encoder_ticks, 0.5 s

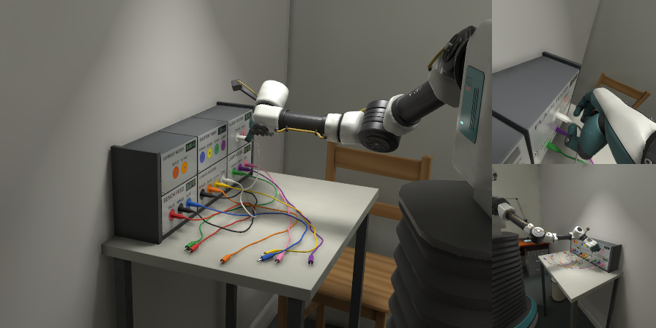R joints 23 49 58 -2 -64 100, 433 -767 150, 38 -24 -90, -27 -95 14, 6, tips 17 32 107, 18 62 108, 6 43 74, -10 40 63, -21 40 57. Torso joints 439. Base. Camera 393 963 621, 3 -95 -30, -100 -4 2
2310,2606,2703,2029,1319,3182,6,17,32,107,18,62,108,6,43,74,-10,40,63,-21,40,57,439,0,0,2048

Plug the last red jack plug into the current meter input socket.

2088,2697,2986,2170,1317,3205,6,17,32,106,17,62,108,6,43,74,-10,40,65,-22,40,59,439,0,0,2048
